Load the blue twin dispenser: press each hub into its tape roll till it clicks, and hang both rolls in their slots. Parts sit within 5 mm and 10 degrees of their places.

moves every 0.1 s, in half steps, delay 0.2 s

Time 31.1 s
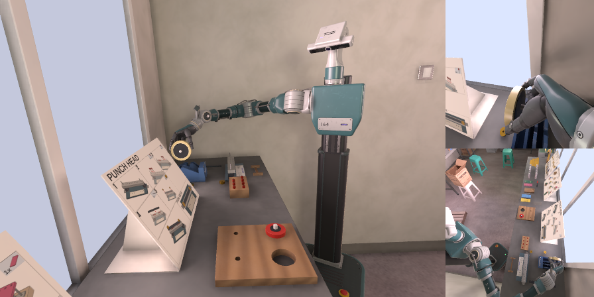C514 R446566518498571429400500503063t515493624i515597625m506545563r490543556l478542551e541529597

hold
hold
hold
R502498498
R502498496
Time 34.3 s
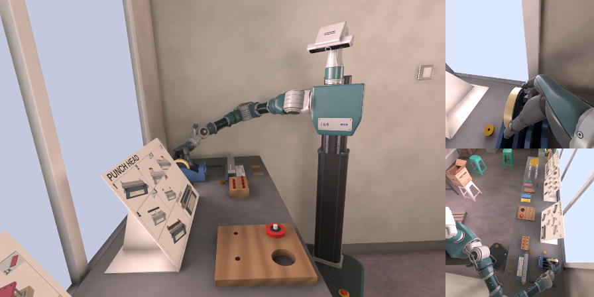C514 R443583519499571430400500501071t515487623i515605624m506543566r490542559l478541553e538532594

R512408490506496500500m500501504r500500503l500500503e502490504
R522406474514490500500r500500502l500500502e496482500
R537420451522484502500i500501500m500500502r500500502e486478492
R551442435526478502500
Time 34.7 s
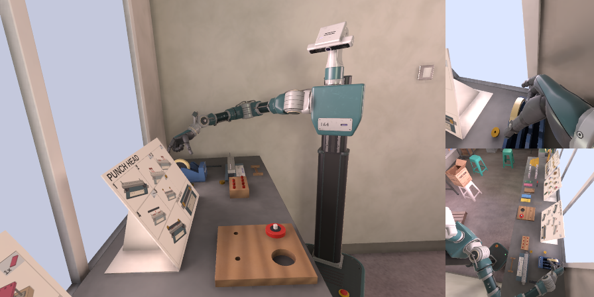C514 R445566518501574433400500499072t515487623i515605623m506544573r490541564l478540557e540529596

R561460425528476504500r500500502l501500501
R565472421528474504500
R567482419528474506500
R567488419528474506500l500499501
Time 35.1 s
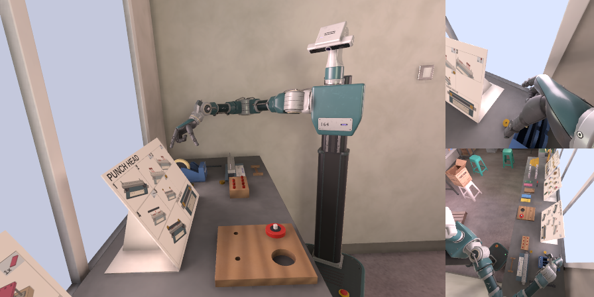C514 R457557504509586449402500483072t515487623i515606623m506543574r490541566l479540559e535524593

R567494419528476508500e459492459
R569496419528476510500
R569498419526476512500
R571502421526474512500
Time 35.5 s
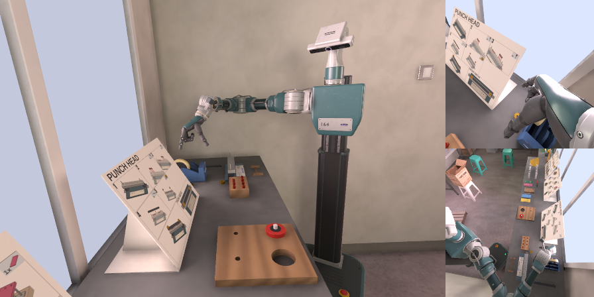C514 R470556488511595469406500466072t515487623i515606623m506543574r490541566l478539560e527521585

R571506421526474512500
R571508421526476514500
R571510421526476516500
R571510421524474516500
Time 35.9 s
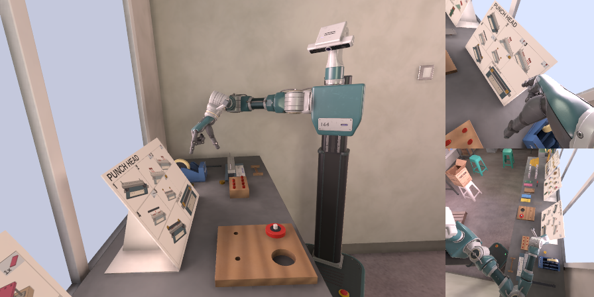C514 R484557473506599490413500450072t515487623i515606623m506543574r490541566l478539560e517518572

R571512421522474518500
R571514423522476518500e468482401
R573516423522476520500e472480392
R571516423520476522500e478486390
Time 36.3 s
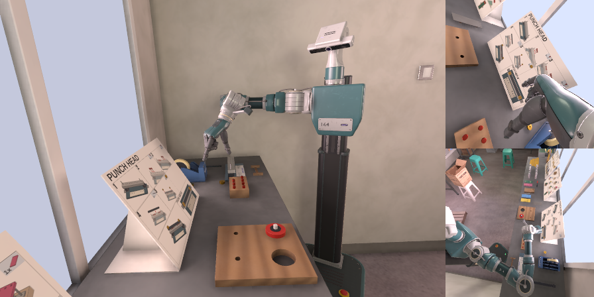C514 R497560457494600507424500435072t515487623i515606623m506543574r490541566l478539560e509515552

R573520425518474522500e486496388
R573522425518476522500e494492384
R571524427518476522500
R571524427516476524500
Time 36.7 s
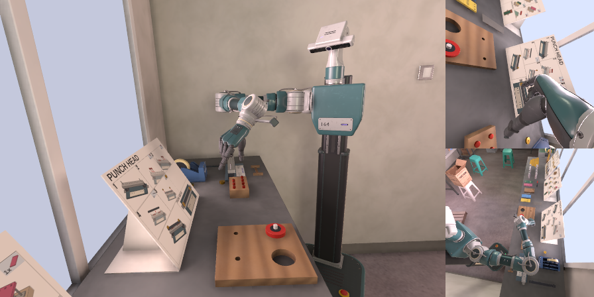C514 R510564441477596518436500423072t515487623i515606623m506543574r490541566l478539560e505513528

R571528429516474524500
R571530429514474526500
R571534429512476526500
R571536431512476526500
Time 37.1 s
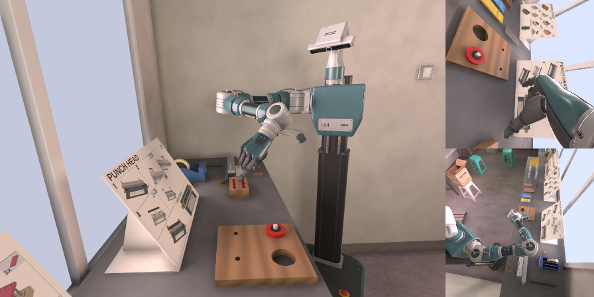C514 R523570426458587524451500413072t515487623i515606623m506543574r490541566l478539560e509513503

R569542433510476526500
R565546435508476526500
R561554439506480522500
R555560445504486514500
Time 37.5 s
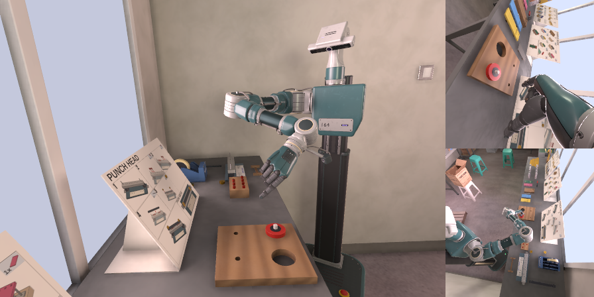C514 R536578412439576522466500406072t515487623i515606623m506543574r490541566l478539560e520516481

R539556461
R522544480500498502500
R508522494
R504508500
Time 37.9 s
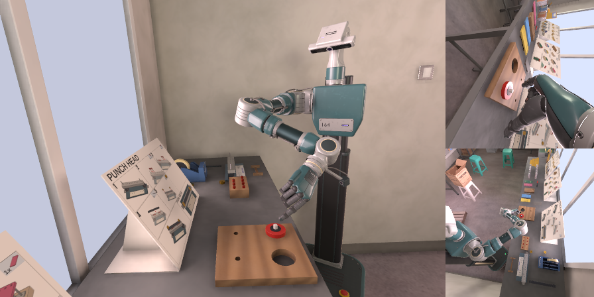C514 R544589403432571520472500404072t515487623i515606623m506543574r490541566l478539560e528522470

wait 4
R502498502
R502498504
hold
hold
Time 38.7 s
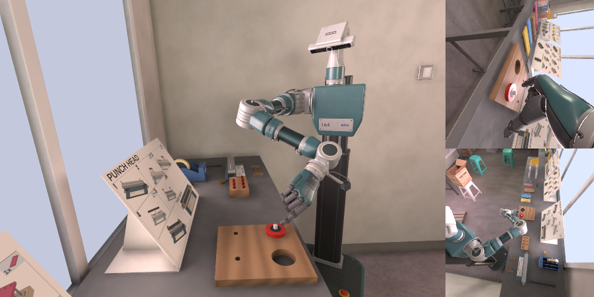C514 R544590403432571520472500404072t515487623i515606623m506543574r490541566l478539560e529523470

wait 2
B503502500
B512507500
B521513500
B525515500
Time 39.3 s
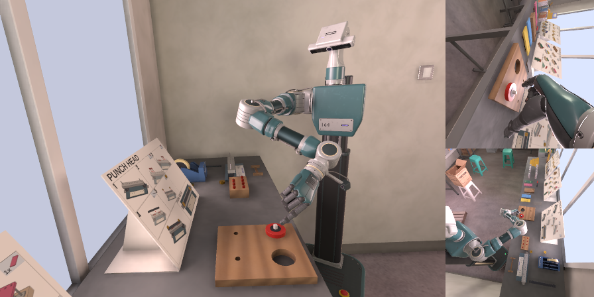C514 R544590403432571520472500404072t515487623i515606623m506543574r490541566l478539560e528523468

B519511501
hold
R500494510
hold
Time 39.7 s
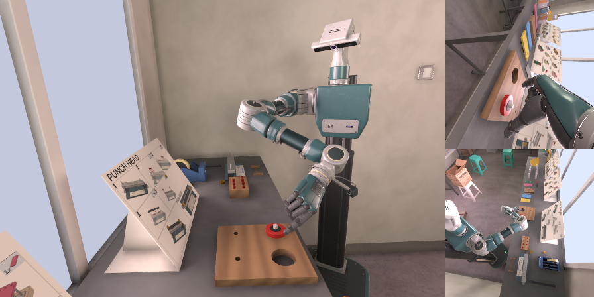C514 R544591391432571520472501404072t515487623i515606623m506543574r490541566l478539560e528523459

hold
hold
hold
hold
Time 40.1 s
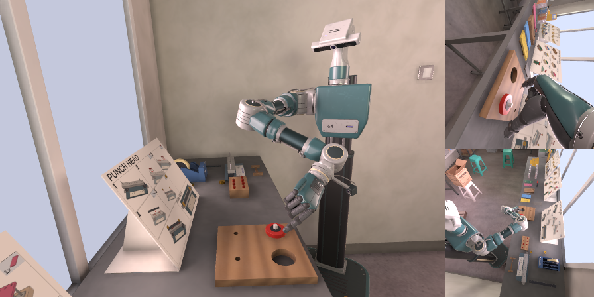C514 R543590393432571520472500404072t515487623i515606623m506543574r490541566l478539560e528523460

hold
hold
hold
hold
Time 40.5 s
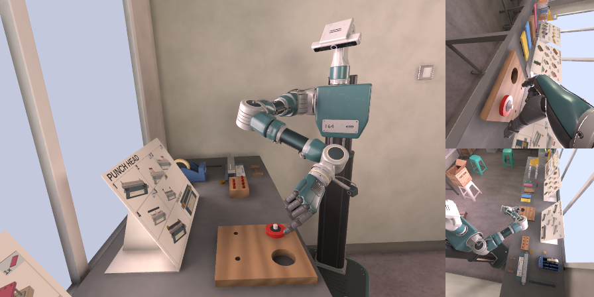C514 R544590393432571520472500404072t515487623i515606623m506543574r490541566l478539560e528523460

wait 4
R498516502t500508502i500490502
R490532504t500509502i500489502
R486540504i500491501
R484532504i500496500
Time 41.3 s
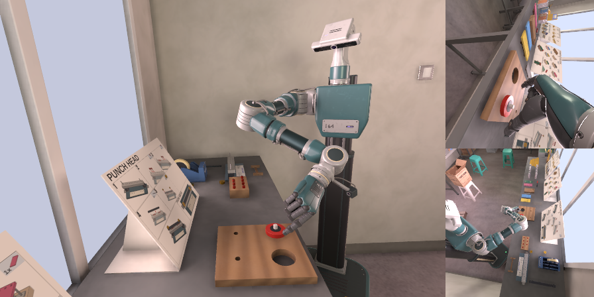C514 R543593393432571520472500404062t515493624i515598625m506543574r490541566l478539560e528524460

R484524506i500498500
R486516506
R492508504t499500500i500494501r500500499
Rt500515502i501480501m500500497r500500497l501501498
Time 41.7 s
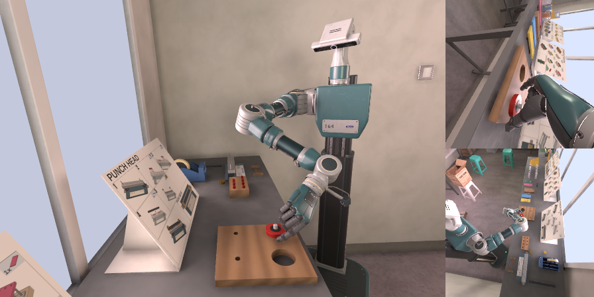C514 R539599394432571520472500404056t515498626i515594625m506543574r490541566l478539560e527527462

Rt500502499i500501500m499500500r500499500l501500500
Rt500498498m500500501r500500501
Rt500494498i500508499l500500501
Rt500501499i500499499
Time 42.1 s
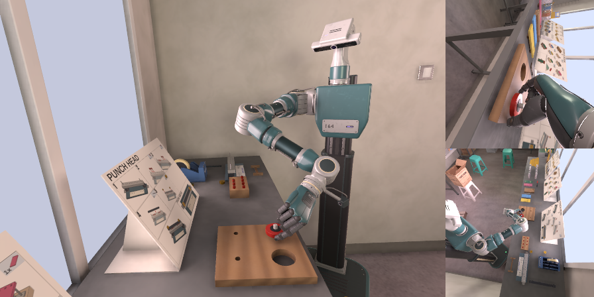C514 R539599394432571520472500404049t515502625i515590626m506543574r490540566l479539559e527527462

Rt500505500
Rt500505500i500495500
Rt500505500i500494500
Rt500505500i500494500
Rt500505500i500495500
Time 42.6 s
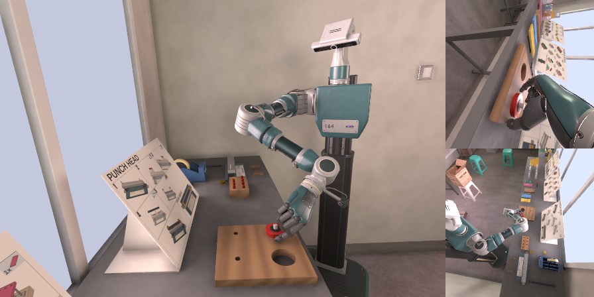C514 R538599394432571520472500404045t515505624i515586625m506543575r490541566l479539560e527527462

Rt500504500i500495500
Rt500504500i500495500
Rt500504500i500495500
Rt500504500i500495500
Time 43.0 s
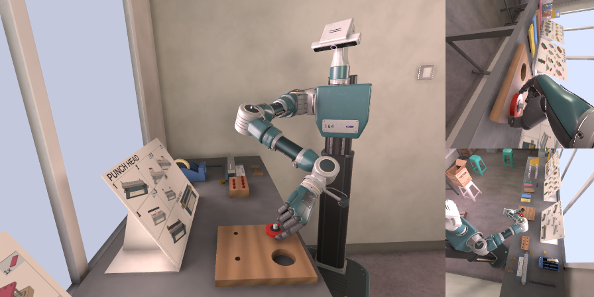C514 R538599394432571520472500404036t515510624i515580625m506543575r490541566l479539560e527527462

Rt500508500i501492500m500500499r500500499l500500499
Rt501514499i502486498m500500497r500500497l500500497
Rt501518498i502483497
R502496500t501517498m500500497r500500497l501500497
R502482500t501519497i502482496m500500497r500500497l501501498
R500462502i502482497m500500497r500500497l501501498
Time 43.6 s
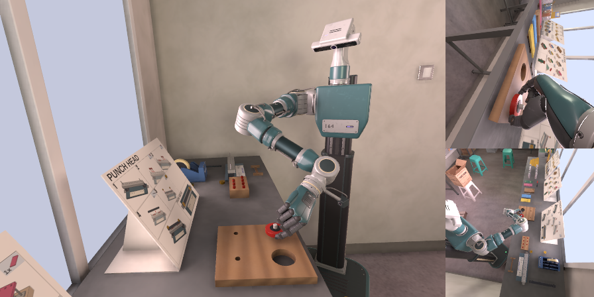C514 R538599394432571520472500404033t515512625i515577625m506543572r490540563l479539557e527527462

R494436512498504496500m500500497r500500497l500500498
R484422526496510490500
R469418547494518482500m500500497r500501497l500500498
R459426563492522476500
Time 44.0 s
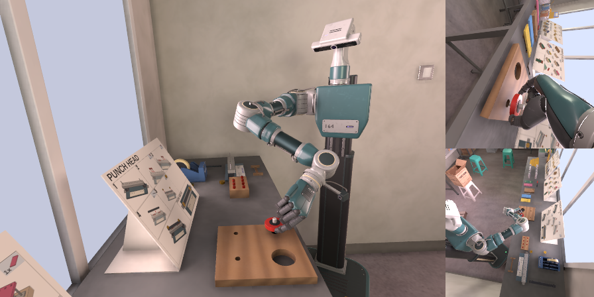C514 R537590395434572520470500405032t515513624i516577625m507543568r490540560l479540554e523520466

R451436573490526472500m500500497r500501498l500501498
R447444577488526472500
R445450581488526474500m500501498r499501498l500501499
R445454585486526476500
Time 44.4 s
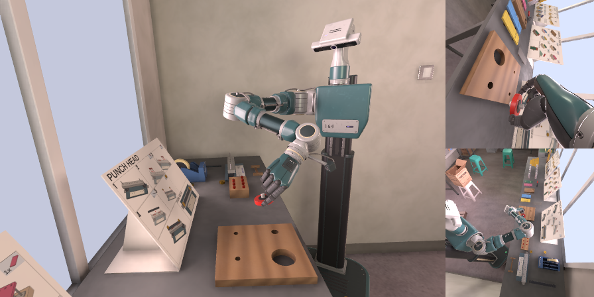C514 R529576409451584524456500410032t515513624i516577625m507543565r490541557l479541552e512514485

R446460587486526476500
R446462587484524476500
R444466587484524476500
R444468589482524476500
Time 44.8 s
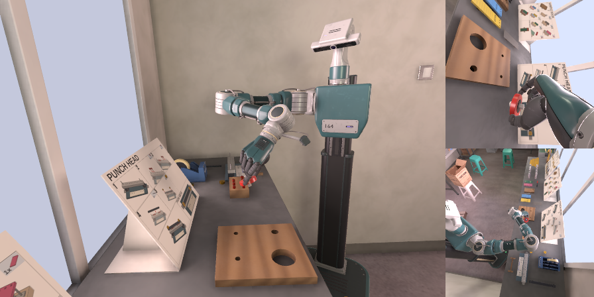C514 R518568426471593521440499420033t515513624i516577625m507544563r490542556l478541551e505512511

R444470589482526478500
R444472591480526480500
R444476591480526482500
R444478593478524482500
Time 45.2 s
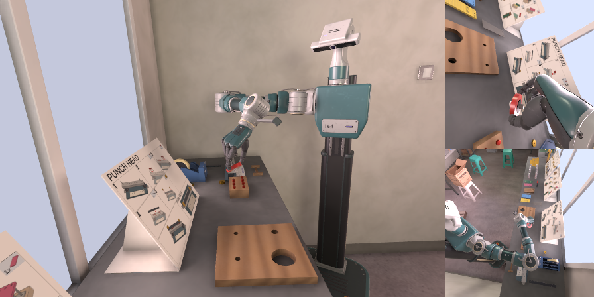C514 R507562444490599511427500431033t515513624i516577625m507544563r490542556l478541551e508515540

R444480593478524482500
R444482593476526482500
R444484593476526484500
R444486595476524486500t502518498m500501499r500501500e572528591
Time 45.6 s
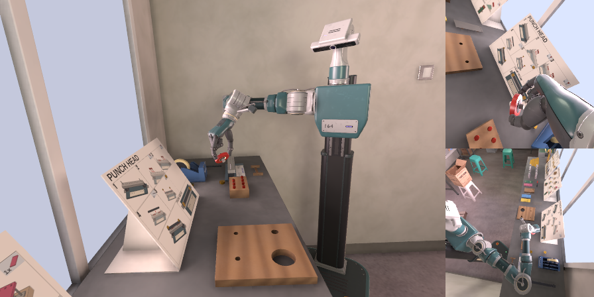C514 R495558463503600495416500445033t515513624i516577625m507544563r490542556l478541551e519519564

R444486595474524488500
R446490595474524488500
R446494595474526490500
R446496595472526490500e567528551
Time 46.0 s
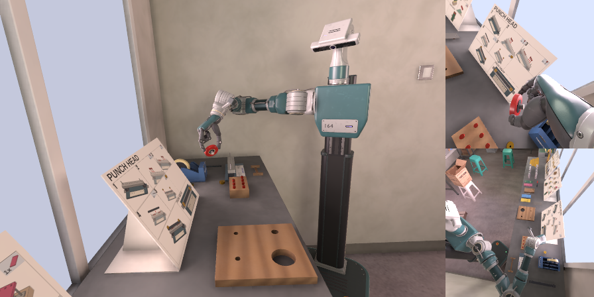C514 R484555481510596475408500461033t516513624i516577625m506545563r490543556l478541551e533524581

R446498595472524492500e563534541
R446500595472524492500e557534533
R448506593472526494500e552530527
R448512593472526496500e544532519
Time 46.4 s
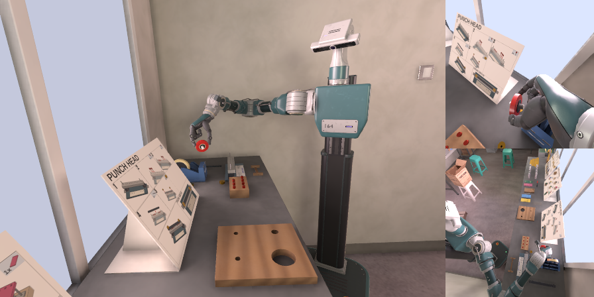C514 R472554501510589455403500477034t516513624i516577626m506545562r490543556l478541551e546530590

R448516591472524498500e542536515
R450526589472524498500e532538507
R453538581478520498500e522536502
R459548571486512500500e510538494
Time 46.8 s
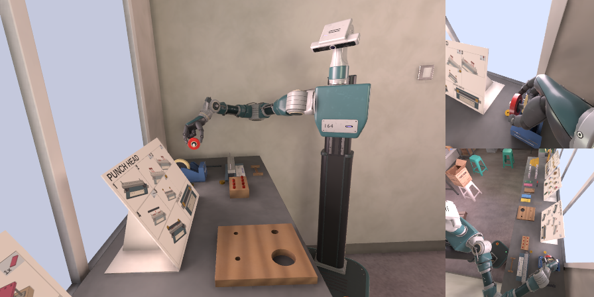C514 R461557519503577436400500495034t516513624i516577626m506545562r490543556l478541551e555537594

R473548546494506500500
R486542522
R496524506
R500508500
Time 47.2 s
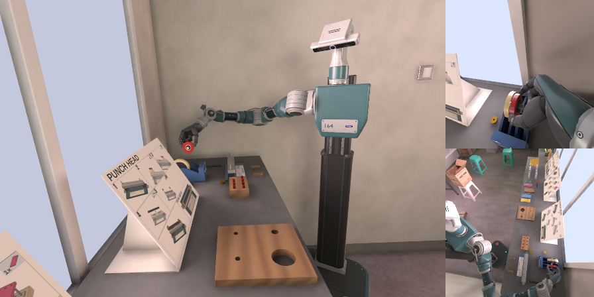C514 R453566532498571429400500503034t516513624i516577626m506545562r490543556l478541551e557542593

hold
hold
hold
hold
hold
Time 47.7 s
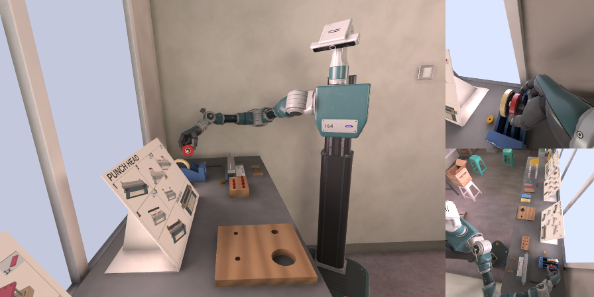C514 R453568532498571429400500503034t516513624i516577626m506545562r490543556l478541551e557543593

R502498496
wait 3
R500516498
R500534498498498500500
R500548498
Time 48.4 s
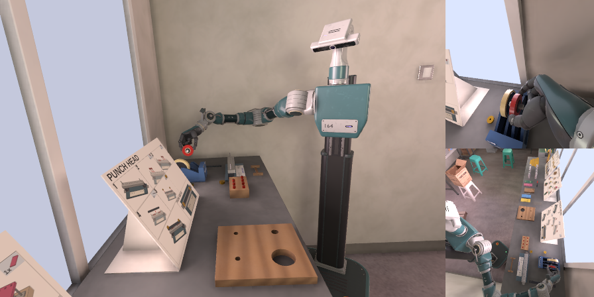C514 R453568532498571429400500503034t516513624i516577626m506545562r490543556l478541551e557543593

R500550498
R500550498e498528488
R502546498
R502538498
